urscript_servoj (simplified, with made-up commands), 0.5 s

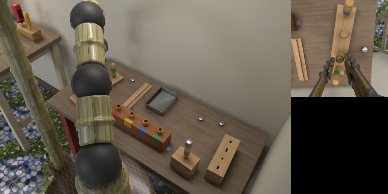R joints -58 54 4 70 0 53 44, 430 639 931, 0 0 -100, -25 97 0, 31. Torso joints 279. Camera -124 -368 1871, 46 53 -72, 76 -65 1
servoj([-1.0114, 0.9348, 0.0634, 1.2176, -0.0012, 0.9193, 0.7631])
rq_move(196)
set_torso([0.279])

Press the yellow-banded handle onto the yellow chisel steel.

servoj([-1.0118, 0.9378, 0.0623, 1.2141, -0.0008, 0.9231, 0.7633])
rq_move(255)
